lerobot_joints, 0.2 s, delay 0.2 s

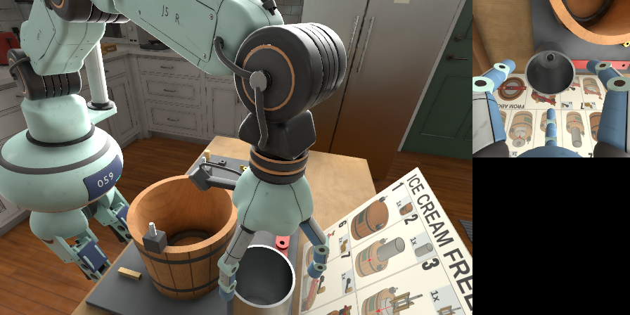R joints 23 49 52 3 73 -85, 597 -254 199, -1 0 -100, 47 88 0, 122, tips 0 -69 147, 59 34 147, -60 34 147. Torso joints 291. Base. Camera 616 -480 499, -23 82 -53, 96 28 2
{"j1.pos": 22.9, "j2.pos": 49.0, "j3.pos": 52.4, "j4.pos": 2.8, "j5.pos": 72.9, "j6.pos": -85.3, "grip.pos": 86, "thumb_x.pos": 0.0, "thumb_y.pos": -69.3, "thumb_z.pos": 146.8, "index_x.pos": 59.3, "index_y.pos": 34.0, "index_z.pos": 146.8, "middle_x.pos": -59.8, "middle_y.pos": 34.1, "middle_z.pos": 146.8, "t1.pos": 290.5, "forward.pos": 0.0, "left.pos": 0.0, "turn_left.pos": 0.0}

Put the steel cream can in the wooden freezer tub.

{"j1.pos": 23.0, "j2.pos": 49.1, "j3.pos": 53.2, "j4.pos": 2.9, "j5.pos": 71.7, "j6.pos": -85.4, "grip.pos": 82, "thumb_x.pos": 0.0, "thumb_y.pos": -63.3, "thumb_z.pos": 146.8, "index_x.pos": 55.4, "index_y.pos": 32.0, "index_z.pos": 146.8, "middle_x.pos": -55.8, "middle_y.pos": 32.1, "middle_z.pos": 146.8, "t1.pos": 290.6, "forward.pos": 0.0, "left.pos": 0.0, "turn_left.pos": 0.0}
